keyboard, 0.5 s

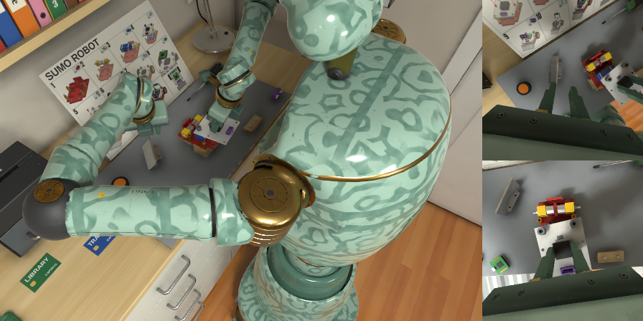R -63 783 683, -26 96 13, 44 0 90, 31. L -230 721 603, -6 94 33, 98 -1 21, 26. Base. Camera 897, 0 82 58, 100 -1 0

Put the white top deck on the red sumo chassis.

R> a2 f4 s8 e6 x31
